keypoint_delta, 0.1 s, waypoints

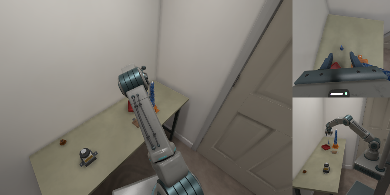R -20 610 812, 28 84 46, 87 -2 -49, 54. Base. Camera 788, 0 67 74, 100 0 0

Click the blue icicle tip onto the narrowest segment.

R512572523508491511506493507 B501500500
